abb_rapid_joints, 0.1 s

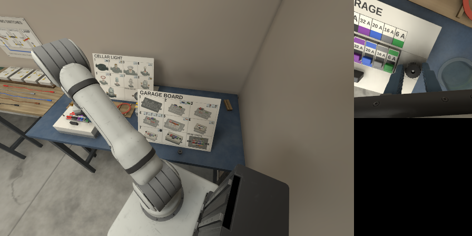R joints 18 46 92 0 43 31, 622 -182 86, 0 0 -100, -75 -66 0, 32. Torso joints 535. Base. Head -64 51. Camera -43 82 760, 27 -56 -78, -90 -44 0
MoveAbsJ [17.9,45.8,91.7,-0.1,42.8,30.8], vmax, fine, tool0;
g_MoveTo 31.7;
Set_torso [534.8];
Set_base [0.0,0.0,0.0];
Set_head [-64.0,51.4];

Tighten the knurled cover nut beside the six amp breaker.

MoveAbsJ [17.9,45.7,91.9,-0.3,42.6,1.5], vmax, fine, tool0;
Set_base [-0.1,0.0,0.0];
Set_head [-63.9,51.5];
